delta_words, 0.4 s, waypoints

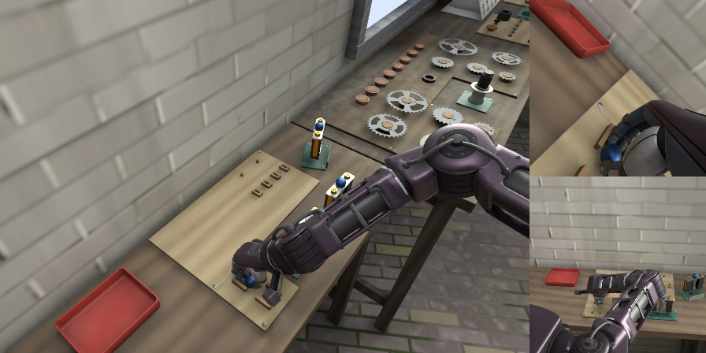R -25 654 372, 0 100 0, -83 0 56, 15, tips 13 24 104, 20 51 105, 5 53 105, -8 34 52, -17 34 47. Base. Camera 1536, 0 70 71, 100 -1 0

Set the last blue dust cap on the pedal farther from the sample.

R right 1 up 26 close 15t500507498i499497498m500495498r500500498l500499499 B500500500
